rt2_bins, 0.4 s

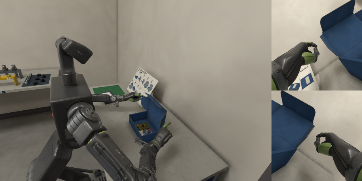R 526 -201 930, 81 28 -51, 48 18 86, 0, tips 33 78 94, 29 110 122, 6 40 64, -10 38 59, -22 38 55. L 541 206 933, 79 -34 -51, -46 21 -86, 0, tips 32 -77 96, 29 -110 122, 6 -39 65, -9 -38 59, -22 -37 54. Base. Camera 9 -707 1569, 42 79 -45, 89 -45 5

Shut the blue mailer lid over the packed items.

0 128 128 128 128 128 128 255 128 128 128 128 128 128 128 128 128 128 128 128 128 128 128 128 128 128 128 128 128 10 115 191 146 123 130 131 127 80 174 124 75 178 122 84 170 128 128 128
